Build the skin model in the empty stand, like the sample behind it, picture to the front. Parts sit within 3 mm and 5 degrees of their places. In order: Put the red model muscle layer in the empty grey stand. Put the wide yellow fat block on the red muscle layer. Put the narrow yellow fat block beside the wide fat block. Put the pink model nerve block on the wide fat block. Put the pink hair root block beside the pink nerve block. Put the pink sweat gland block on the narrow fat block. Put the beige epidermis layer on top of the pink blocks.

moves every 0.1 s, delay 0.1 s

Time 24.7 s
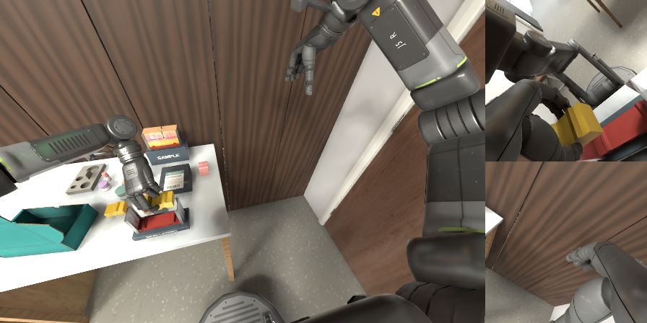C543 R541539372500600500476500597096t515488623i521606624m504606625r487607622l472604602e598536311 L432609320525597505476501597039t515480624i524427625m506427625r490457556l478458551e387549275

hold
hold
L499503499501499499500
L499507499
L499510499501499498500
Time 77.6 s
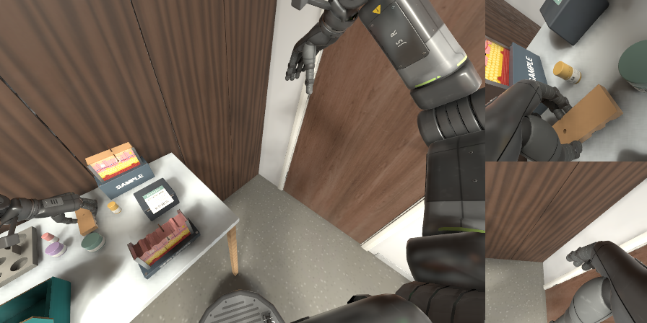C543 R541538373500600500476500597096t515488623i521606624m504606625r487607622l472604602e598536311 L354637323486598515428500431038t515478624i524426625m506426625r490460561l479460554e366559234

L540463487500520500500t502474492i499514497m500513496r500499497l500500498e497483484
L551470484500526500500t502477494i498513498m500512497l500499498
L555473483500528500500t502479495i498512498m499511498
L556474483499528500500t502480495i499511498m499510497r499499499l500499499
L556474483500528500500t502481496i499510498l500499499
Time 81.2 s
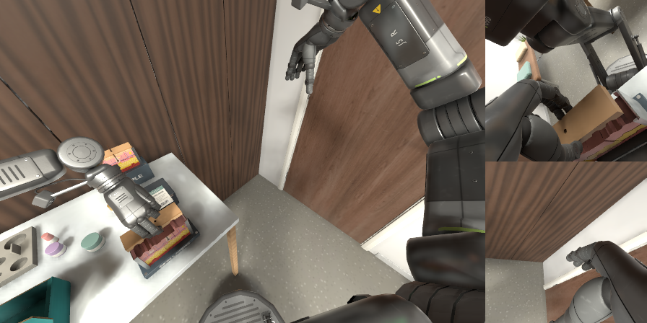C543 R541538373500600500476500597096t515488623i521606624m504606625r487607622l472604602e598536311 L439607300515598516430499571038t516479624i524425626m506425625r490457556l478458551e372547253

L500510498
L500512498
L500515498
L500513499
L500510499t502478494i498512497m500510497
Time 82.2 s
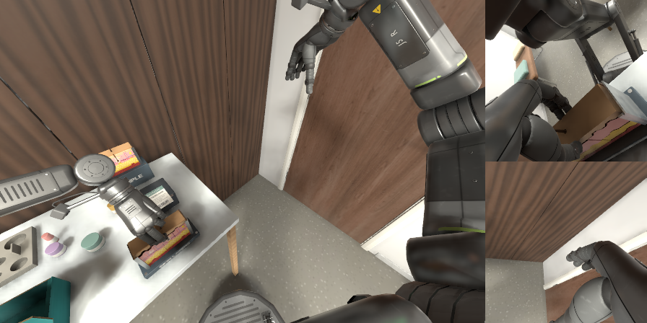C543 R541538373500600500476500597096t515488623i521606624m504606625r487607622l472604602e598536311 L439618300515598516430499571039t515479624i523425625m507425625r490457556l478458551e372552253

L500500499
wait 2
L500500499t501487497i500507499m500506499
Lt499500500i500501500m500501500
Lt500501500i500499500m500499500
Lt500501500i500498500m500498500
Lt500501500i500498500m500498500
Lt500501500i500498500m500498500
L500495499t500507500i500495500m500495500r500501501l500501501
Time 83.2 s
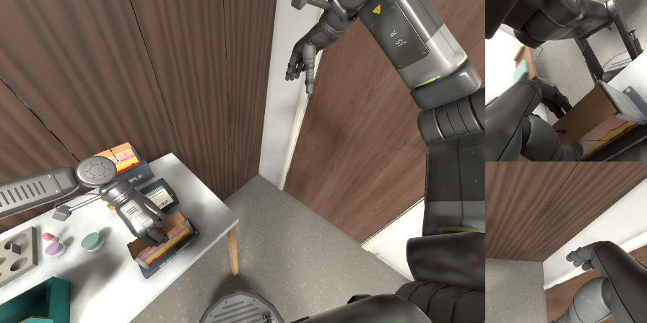C543 R541538373500600500476500597096t515488623i521606624m504606625r487607622l472604602e598536311 L439619300515598516430499571044t515482624i524423625m506423626r490457556l478458551e372552253

L500487499t500507500i500494500m500495500r500500503
L500474499r500501504l500501504e499488497
L500461498t500507500i500493500m500493500r500503504e499483495
L496453491i500495500r500502506l501501506e496481487
L489453480m500496500e491486475
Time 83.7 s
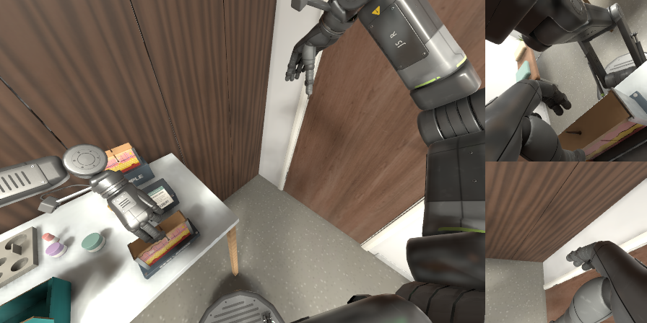C543 R541539373500600500476500597096t515488623i521606624m504606625r487607622l472604602e598536311 L438606299515597517430499571063t515492624i524413625m506414626r490460562l478460555e371547251

L481458468l501501504e487490462
L476464461r500500502l500500502e487495456
L478474464e490498460
L484482473
L491490485
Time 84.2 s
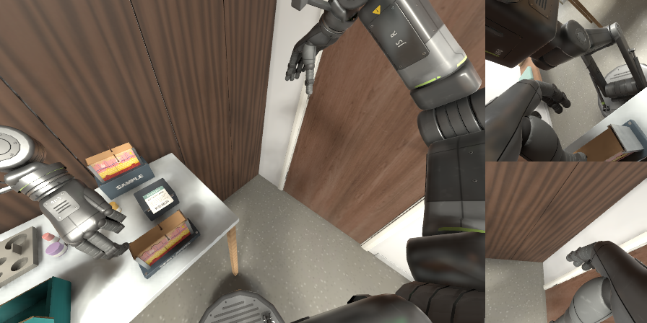C543 R541538373500600500476500597096t515488623i521606624m504606625r487607622l472604602e598536312 L429590284515597517430498571066t515493624i524413625m506413626r490460566l478461559e366544235

L497495494
hold
hold
hold
hold
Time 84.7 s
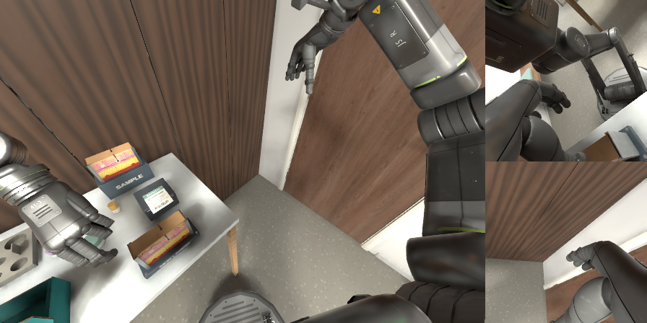C543 R541538373500600500476500597096t515488623i521606624m504606625r487607622l472604602e598536312 L428588282515597516430499571066t515494624i524413625m506413626r490460566l478461559e365544230

hold
hold
hold
hold
hold
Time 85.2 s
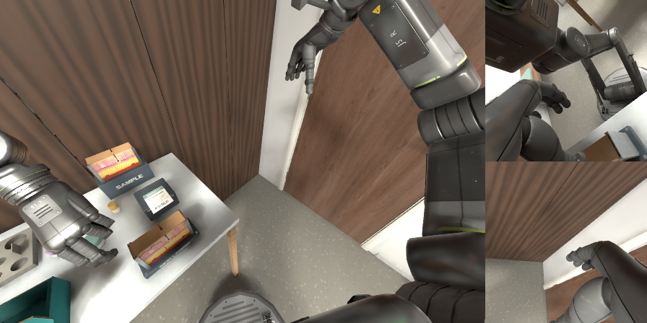C543 R541538373500600500476500597096t515488623i521606624m504606625r487607622l472604602e598536312 L428588282515598516430499571066t515494624i524413625m506413626r490460566l478461559e365544230

hold
hold
hold
hold
hold
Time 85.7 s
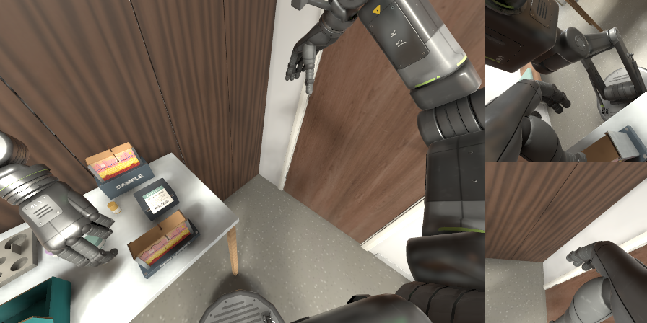C543 R541538373500600500476500597096t515488623i521606624m504606625r487607622l472604602e598536312 L428588282515598516430499571066t515494624i524413625m506413626r490460566l478461559e365544230

done
